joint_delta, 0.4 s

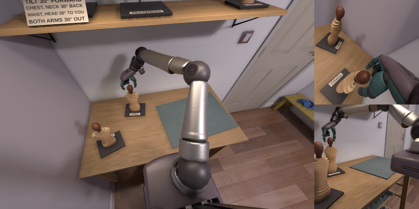R joints 17 58 57 62 -10 67 -75, 620 200 262, 1 0 -100, -8 100 0, 39, tips 14 9 124, 16 83 126, 7 44 68, -10 42 60, -22 41 54. Torso joints 686. Base. Camera 17 138 805, 60 -13 -79, -21 -98 0

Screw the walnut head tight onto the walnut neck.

R500500500500500500500499t500500500i500501500m500499506r500497505l501498505 B500500500
